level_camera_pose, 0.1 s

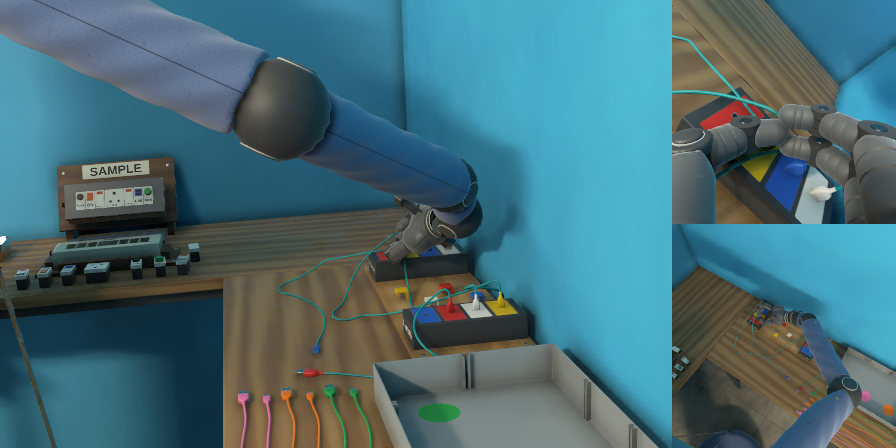R 103 451 1687, -29 34 89, 68 -58 45, 0, tips 0 -8 158, 15 5 160, -15 7 161. Base. Camera 537, -2 24 97, 100 6 0
R526613672471534589568442545000t500500500i500500500m500500500 B500500500

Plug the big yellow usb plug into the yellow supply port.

R525617671471535589568443545000t500510493i500490494m500488493
